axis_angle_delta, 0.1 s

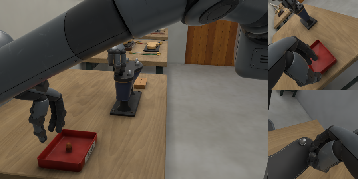R 525 41 175, 0 0 -100, -62 78 0, 10, tips 17 35 123, 25 62 124, 6 61 124, -13 41 58. L 511 451 136, -1 0 -100, -9 100 0, 30, tips 17 -24 123, 26 -70 125, 6 -70 125, -13 -40 67. Base. Camera 164 837 416, 33 -88 -34, -93 -36 2

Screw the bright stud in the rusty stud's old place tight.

right position: -0.1 0.1 0.2; rotation: 0.01 0.00 -1.00 26.2; gripper: 0.0; thumb: 0.1 1.2 -0.4; index: -0.1 -0.5 -0.2; middle: 0.0 -0.9 -0.3; ring: 0.0 0.0 -0.1
left position: 0.0 0.0 0.0; rotation: 0.75 -0.64 0.13 0.1; gripper: 3.0; thumb: 0.0 0.0 0.0; index: 0.0 0.0 0.0; middle: 0.0 0.0 0.0; ring: 0.0 0.0 0.0
base: 0.0 0.0 0.0
